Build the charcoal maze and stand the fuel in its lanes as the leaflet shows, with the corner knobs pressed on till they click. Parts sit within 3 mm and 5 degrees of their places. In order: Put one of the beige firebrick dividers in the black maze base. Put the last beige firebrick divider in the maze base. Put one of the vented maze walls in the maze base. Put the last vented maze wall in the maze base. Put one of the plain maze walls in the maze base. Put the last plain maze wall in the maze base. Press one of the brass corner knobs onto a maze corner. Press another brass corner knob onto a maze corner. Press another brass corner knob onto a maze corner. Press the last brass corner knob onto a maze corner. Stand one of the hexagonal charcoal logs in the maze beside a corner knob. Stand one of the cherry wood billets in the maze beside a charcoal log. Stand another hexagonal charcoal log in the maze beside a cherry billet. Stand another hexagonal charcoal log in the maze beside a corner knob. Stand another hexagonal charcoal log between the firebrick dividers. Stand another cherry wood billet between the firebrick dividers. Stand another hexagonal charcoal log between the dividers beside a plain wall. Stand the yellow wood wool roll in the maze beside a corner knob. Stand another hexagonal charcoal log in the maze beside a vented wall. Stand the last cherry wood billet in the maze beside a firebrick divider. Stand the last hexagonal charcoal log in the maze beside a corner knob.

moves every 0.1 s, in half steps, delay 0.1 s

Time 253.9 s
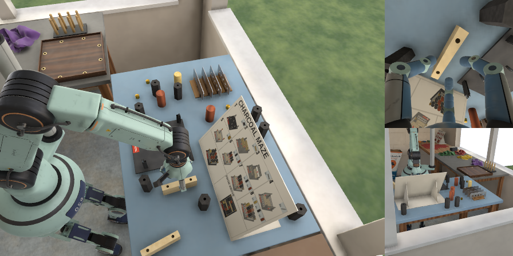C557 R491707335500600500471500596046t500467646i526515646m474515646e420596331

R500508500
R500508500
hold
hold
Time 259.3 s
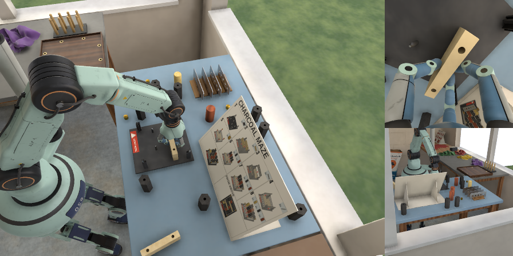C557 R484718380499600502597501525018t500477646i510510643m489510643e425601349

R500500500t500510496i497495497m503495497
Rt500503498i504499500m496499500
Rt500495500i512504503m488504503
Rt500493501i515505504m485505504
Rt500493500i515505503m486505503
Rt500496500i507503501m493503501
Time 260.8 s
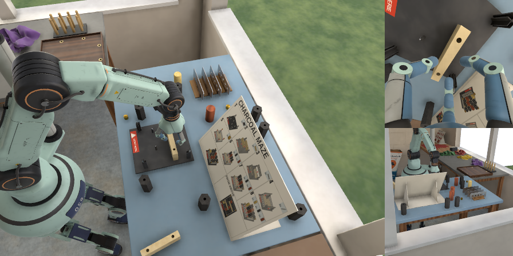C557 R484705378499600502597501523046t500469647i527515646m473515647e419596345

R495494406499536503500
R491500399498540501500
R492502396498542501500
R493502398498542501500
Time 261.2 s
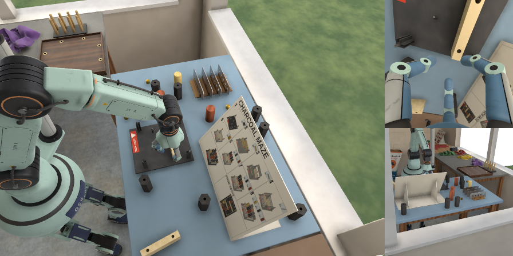C557 R483703359499600502600501497050t500467647i528516647m472516647e414593338

R493504398498540501500
R492504396498540501500
R492504396496540500500
R494502395496542500500
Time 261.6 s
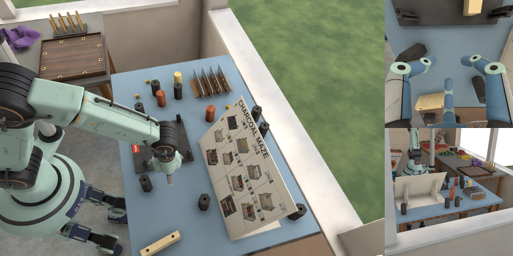C557 R481704336499600503594502467050t500467647i528516647m472516647e412591331

R493502398498542501500
R493504398498540501500
R493504398496540500500
R493504398496540500500
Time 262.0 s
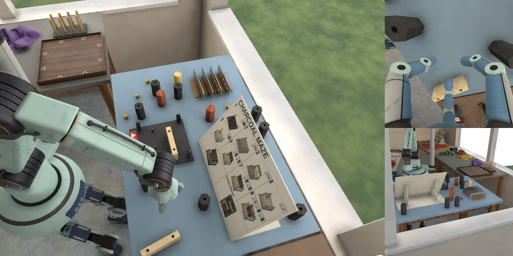C557 R480704314499600502580502440050t500467647i528516647m472516647e411591324

R493504398498540501500
R494504400498540501500
R495504406497538499500
R495512430497528499500
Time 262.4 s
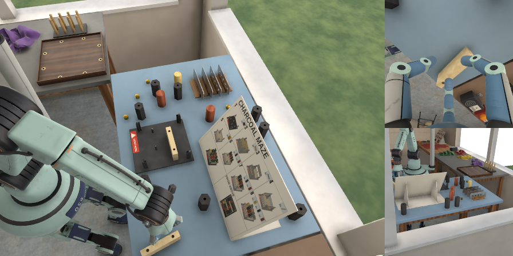C557 R478705291499600501558502418050t500467647i528516647m472516647e413593317

R497522460497516499500
R499522483498508501500
R500512496
hold
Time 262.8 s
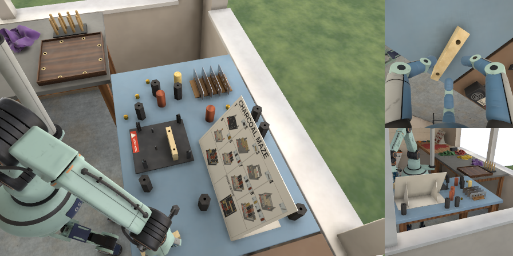C557 R478709281500600501545501411050t500467647i528516647m472516647e416595313

R500500500
hold
R500506500
R498518501499498498500
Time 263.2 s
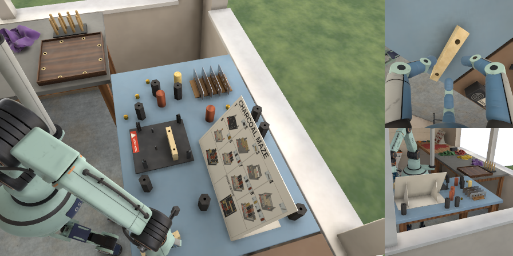C557 R478709281500600500545501411050t500467647i528516647m472516647e416596313

R499532503
R501538502
R502540499
R500536500
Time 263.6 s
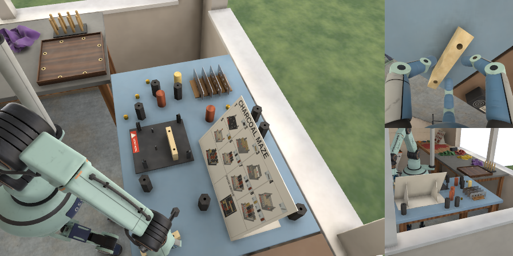C557 R478716281500600500546500411050t500467647i528516647m472516647e418597312

R500524500
hold
hold
Rt500506500i495497500m505497500
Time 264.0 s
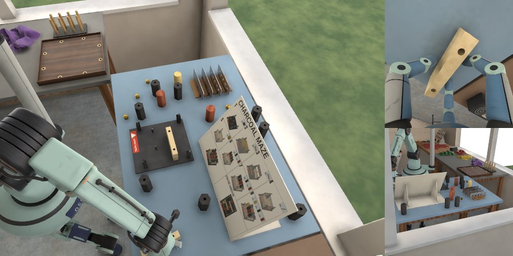C557 R478720281500600500546500411050t500467647i528516647m472516647e421600310

Rt500512500i490494500m510494500
Rt500512500i490494500m510494500
Rt500503500i497499500m503499500
Rt500503498i496498498m504498498
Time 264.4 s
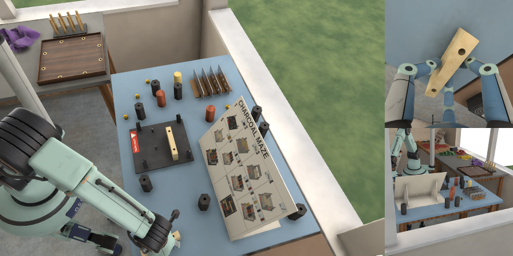C557 R478720281500600500546500411030t500477647i520512647m480511647e421600310

Rt500507496i491495495m509495495
R500498500t500511495i487492493m513492493
R500482500
R500462500t500512495i493493496m507493496
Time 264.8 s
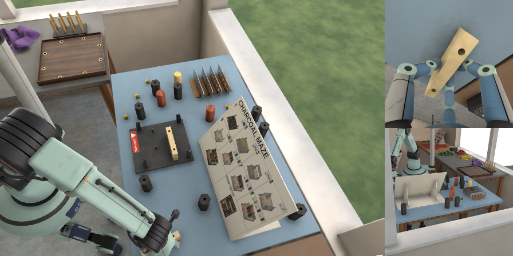C557 R478720281500600500546500411021t500477646i513510643m487510643e421600310

R499434503500498500500t500513495i496493498m504493498
R499412512500496500500m503493498
R495408533500488500500i497492498m503492498
R493418556500480500500
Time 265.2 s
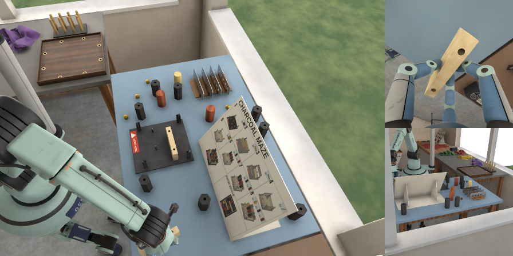C557 R477705283501600500548499412020t500478646i512510644m488510644e415595314

R490444579501470502500
R488470595501464502500i497491497m503491497
R488486604500462500500
R487494607500462500500
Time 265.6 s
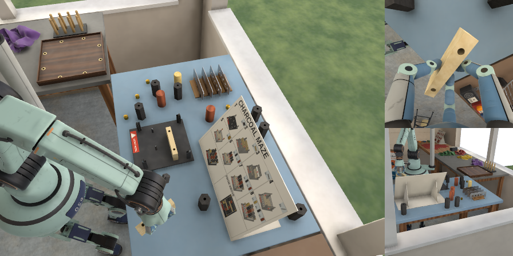C557 R475695301500600499567499426020t500477646i513509644m488509644e405588322

R487496607501460502500i498491497m502491497
R487496607503460501500
R486496605503460501500
R486496605503462501500i499491498m501491498
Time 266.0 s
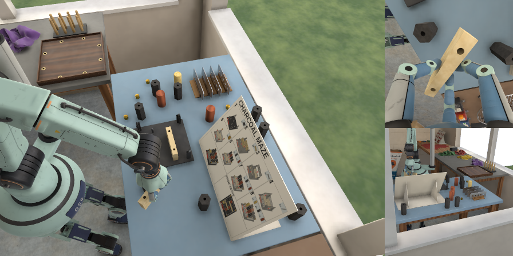C557 R472694324501600499586499448020t500477647i513509644m487509644e399585328

R486496605503462501500
R487496607503460501500
R486496605503460501500
R486496605502460499500i500491498m500491498
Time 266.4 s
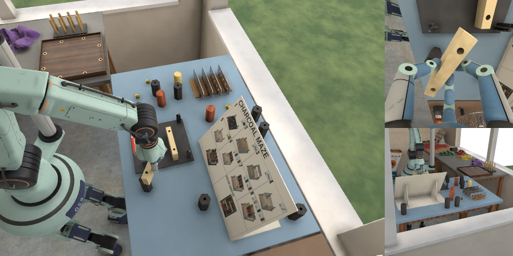C557 R469693347500600499597500476020t500477647i513509644m487508644e397585332

R488498604502462499500
R489498606501462502500
R487504607501460502500
R487516602503462501500
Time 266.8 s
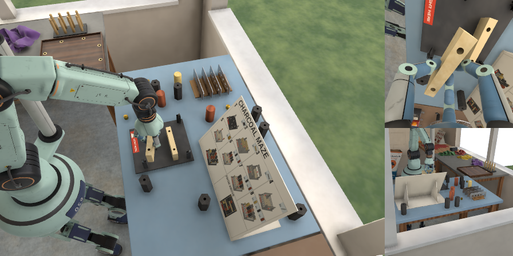C557 R466693369500600499600500505020t500477647i513508644m487508644e399585336

R489542582503470501500
R494562560503478501500
R497560532503488501500t500513495i492495495m507495495
R499546512502496499500
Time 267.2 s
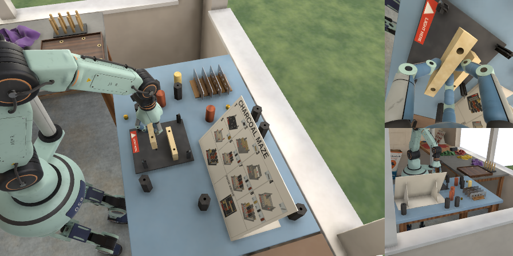C557 R464703385500600499597500525020t500477647i513508644m487508644e406589344

R499524503
hold
hold
hold
R502502504499502507500
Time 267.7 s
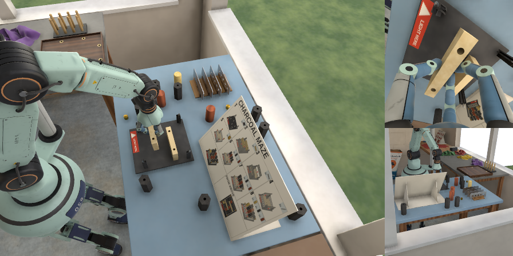C557 R464707386501600500597499526018t500478647i511510643m489510643e409591347

R503506507497502512500
R504516505498502510500
R503526501
R500534500
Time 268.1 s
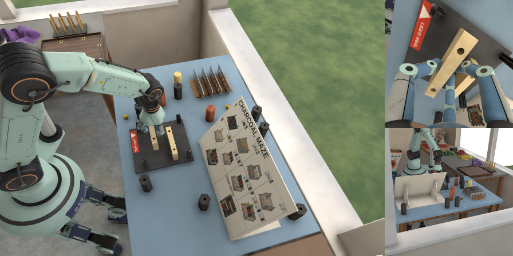C557 R465709387495600499597506524018t500478647i510510643m489510643e413593349

R498534501
R500530500
R500520500
R499510498
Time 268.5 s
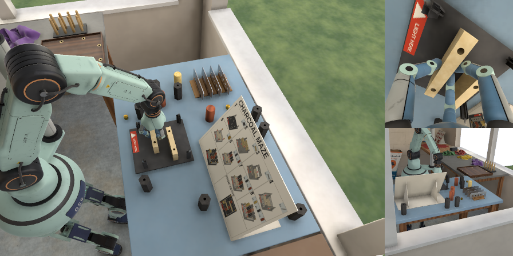C557 R465717387494600499597506524018t500478647i510510643m489510643e416596351

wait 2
R500500500
Rt500509496i496495497m504495497
Rt500503499i499498499m501498499
Rt500499500i501501500m499501500
Rt500497500i503501500m497501500
Rt500495499i505502500m495502500
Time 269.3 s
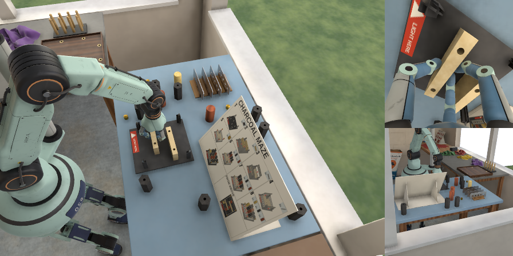C557 R465718387495600499597506524020t500476647i511510643m489510643e417596351

Rt500493499i512504502m488504502
Rt500496500i512504503m488504503
hold
Ri505501502m495501502
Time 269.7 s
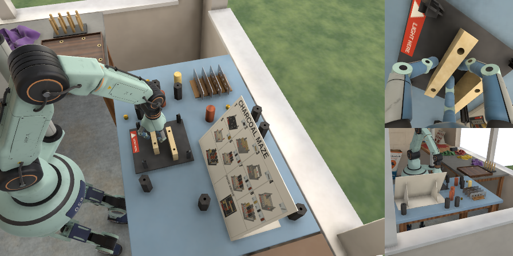C557 R465718387494600499597506524037t500470646i521514645m479514645e417596351

R500488500
R500474500
R500458500
R500444500
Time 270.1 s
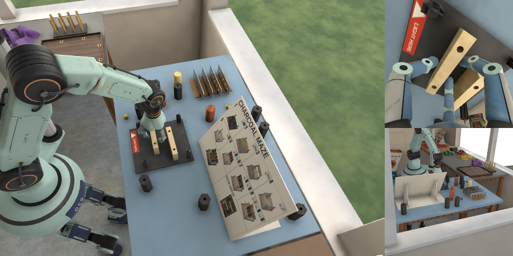C557 R465716387495600499597506524043t500470647i525515647m475515646e416595350

R500434500
R500432500
R500446500
R501464502
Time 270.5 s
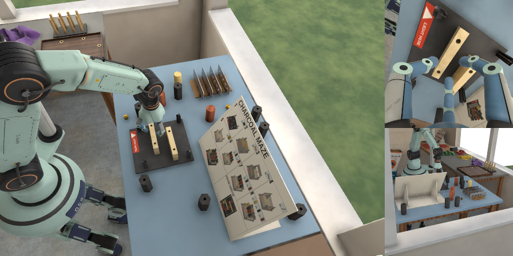C557 R464702387495600499597505524043t500470647i525515647m474515646e409591347

R501484502
R500496500
hold
hold
hold
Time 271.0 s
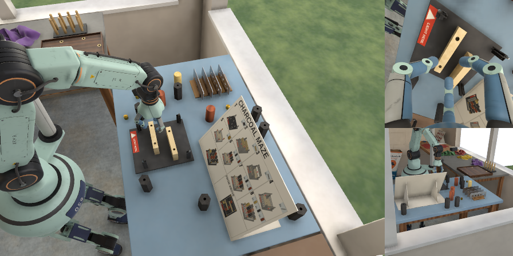C557 R464697387494600499597506524043t500470647i525515647m474515646e407590346

B500502501
B500506504
B501510507
B501514510
B501517513
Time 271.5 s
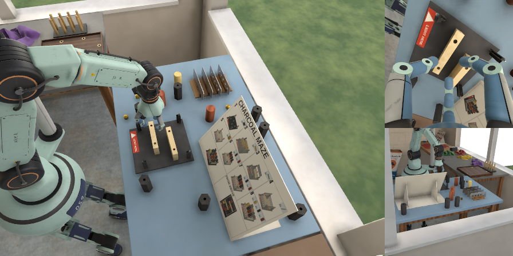C557 R464697390495600499597506525043t500470647i525515647m474515646e408590348

B501521516
B502524518
B502527520
B502530522
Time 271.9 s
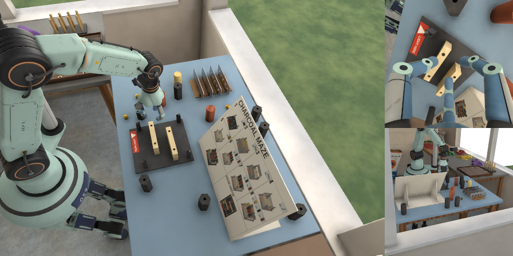C557 R463697402495600499595506530043t500470647i525515647m474515646e409590358

B501533524
B501535525
B502536527
B502537527
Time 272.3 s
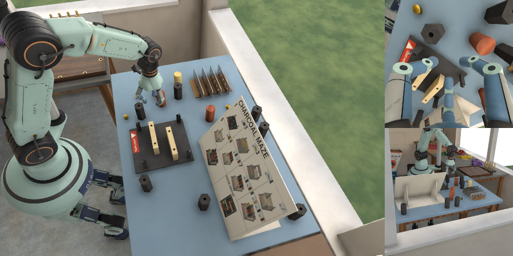C557 R461697422495600498593506536043t500470647i525515647m474515646e410590374

B502538528
B502538528
B502538528
B502538528
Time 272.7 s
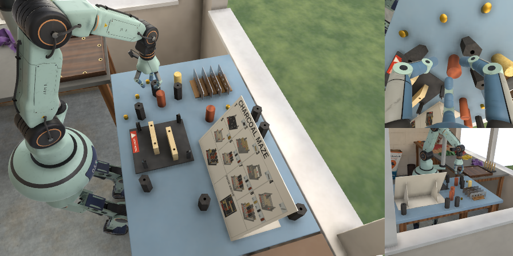C557 R456697445495600498590506544043t500470647i525515647m474515646e409590393

B502537528
B502535526
B502534525
B502533524
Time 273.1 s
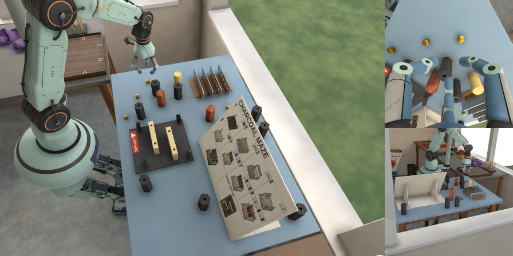C557 R450697467495600497586506551043t500470647i525515647m474515646e407590411

B501530522
B501527519
B501523517
B501520515
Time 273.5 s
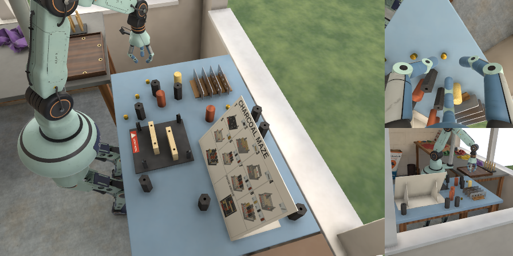C557 R443697485495600497582506557043t500470647i525515647m474515646e404590426

B501516512
B501513509
B501509507
B501505504
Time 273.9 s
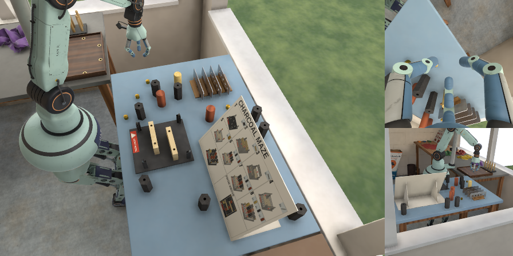C557 R439697495495600497580506560043t500470647i525515647m474515646e402590434

hold
hold
hold
hold
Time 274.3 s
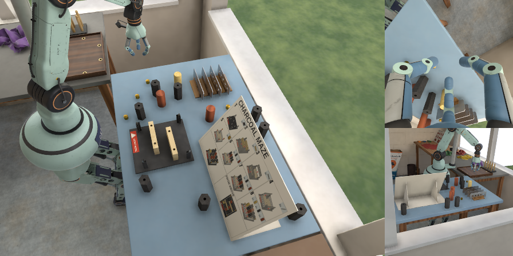C557 R438697496495600497579506561043t500470647i525515647m474515646e402590436

hold
R518502496500502500500t500505500i496497500m504498500
R538502492500504500500
R565504484502508499500t500505500i496497500m504498500
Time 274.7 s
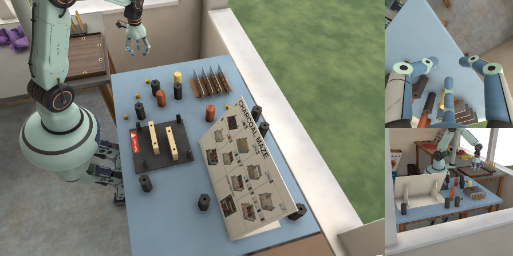C557 R440697496495600497580506560042t500471647i525514647m475514646e403590436

R587506478502510499500t500505500i495498500m504498500
R601508476502512499500t500501500i499500500m501499500
R606508476502512499500t500504499i494497498m505497498
R605508474504512498500t500502500i498499500m502499500
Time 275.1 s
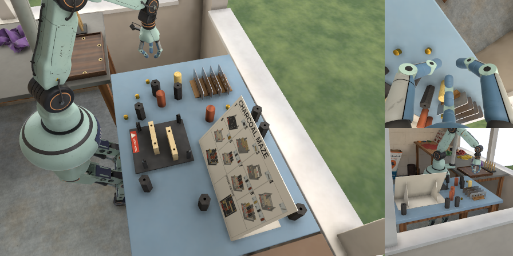C557 R457698492495600498584505554030t500477647i520512647m480512646e410594437

R603508475503512497500t500504499i495497498m505497498
R605508474501514497500t500508497i490494496m509494496
R607508475501514497500t500499501i501501501m499500501
R606508476503512497500
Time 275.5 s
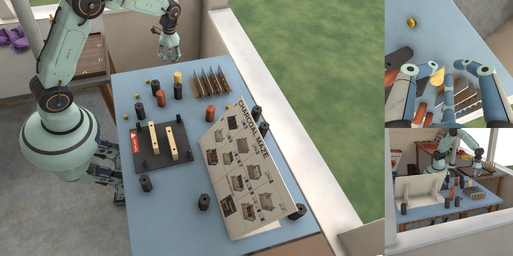C557 R480700486495600500589504546018t500482645i514508645m485509644e421601438

R605508474504512498500m495503503
R603508475502512499500
R606508476502512499500
R606508476503512497500
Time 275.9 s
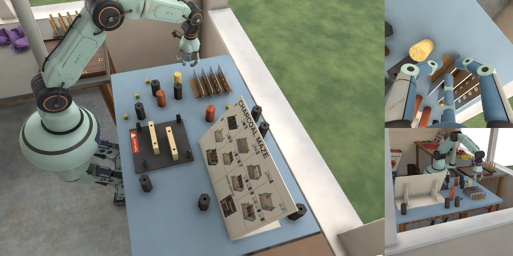C557 R503701481496600503593503538025t500479647i517510647m482510647e434612439

R603508475503512497500
R597508476502512499500
R588512480502512499500
R562520487
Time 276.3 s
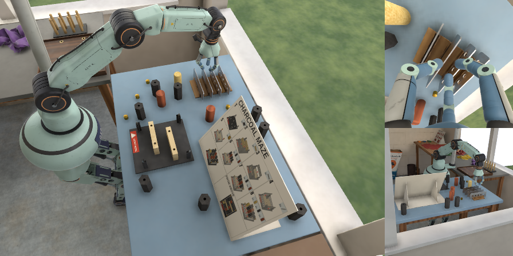C557 R525703475496600505596502529026t500479647i518511647m482510647e448631439

R532528494500504500500
R513520499
hold
hold
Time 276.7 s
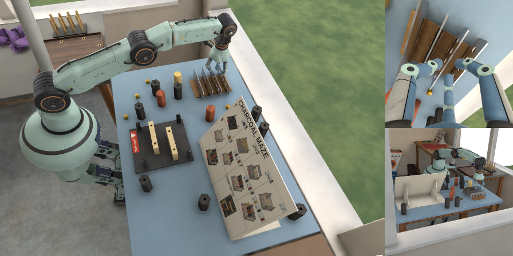C557 R534707474496600505597503525026t500479647i518511647m482510647e455649440

hold
R503508492
R504520485499500503500
R504532485
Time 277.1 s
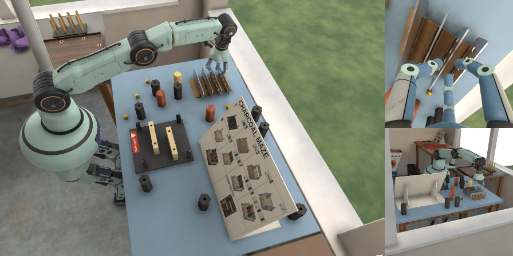C557 R534708473496600505597502525026t500479647i518511647m482510647e455648439

R503540492
R500538496
R499530498
R500516500
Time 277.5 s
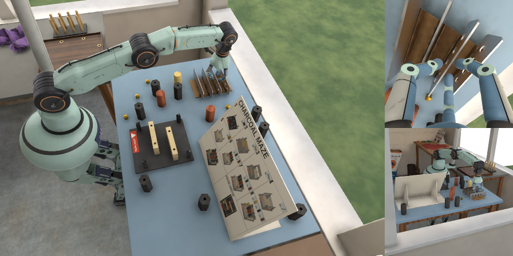C557 R535715471495600505597504525026t500479647i518511647m482510647e456651438

hold
hold
Rt500506500i496497500m505498500
hold
Rt500506500i495497500m505497500
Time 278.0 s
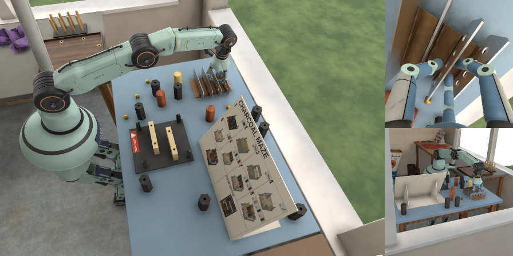C557 R535717471495600505597504525024t500480647i517510647m483510647e456651438

Rt500506500i495497500m505497500
Rt500506500i495497500m505497500
Rt500506500i495497500m505497500
Rt500506499i495497499m505497499
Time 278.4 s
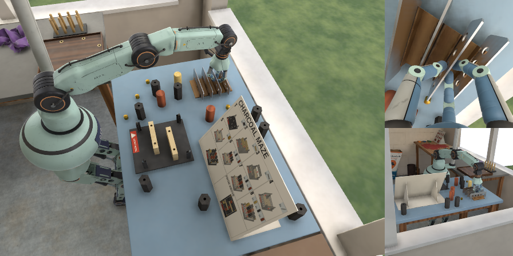C557 R535717471495600505597504525009t500488647i511507647m489507647e456651438

Rt500501499i494496499m501499499
Ri494496499
Rt500507497i495496497m506495497
Rt500512495i491494493m511493494
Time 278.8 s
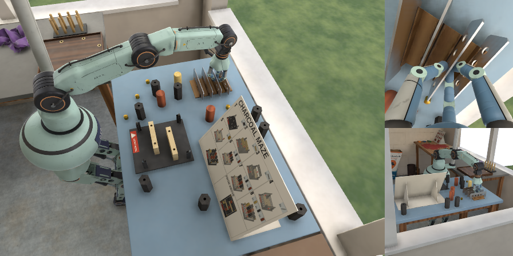C557 R535717471495600505597504525004t500489648i507505648m491506647e456651438

Rt500515493i487491490m515491491
R500498500
R500484500m512491492
R500468500i489491491
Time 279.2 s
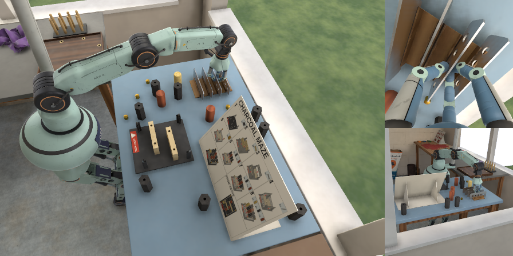C557 R535717471495600505597504525000t500491647i506505646m494505646e456651438

R500450500501502497500i489491492
R498438496
R493420484502500495500
R485416467501500493500
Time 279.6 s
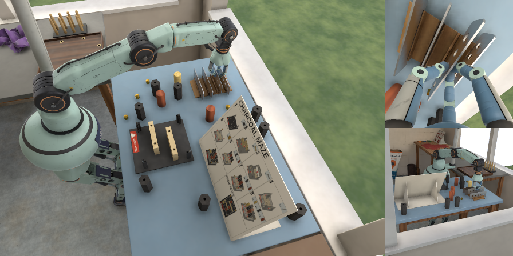C557 R535708470496600505597503525000t500491647i506505646m494505646e455647438

R472426443502500495500
R463450424501500497500
R459470413
R456486408
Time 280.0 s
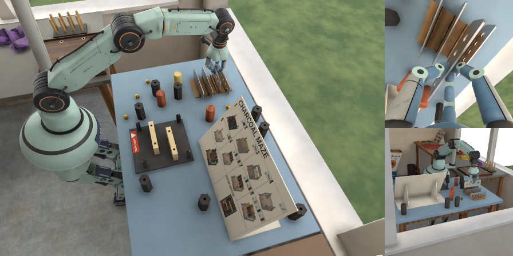C557 R529693459500600506597498525000t500491647i506505646m494505646e447623430

R455492406
R456494408
R456494408499500503500
R456494408
